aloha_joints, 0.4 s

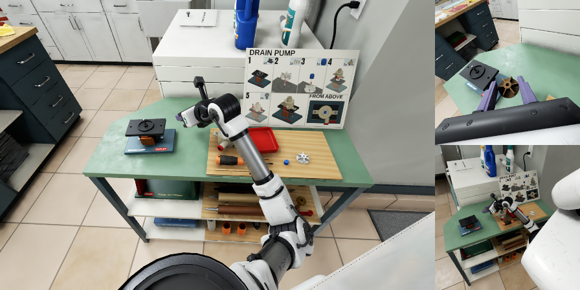R joints 79 48 -61 120 -120 74 -1, 782 -147 147, 78 28 -56, 33 -94 -1, 42. Torso joints 601. Base. Head -24 48. Camera 242 -32 590, 61 -27 -74, -40 -92 0
[1.375, 0.844, -1.064, 2.086, -2.090, 1.292, -0.012, 0.38, 0.601, 0.000, 0.000, 0.000, -0.412, 0.838]

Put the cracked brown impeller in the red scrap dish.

[1.567, 0.767, -1.065, 2.138, -2.217, 1.340, 0.044, 0.29, 0.601, 0.000, 0.000, 0.000, -0.412, 0.838]
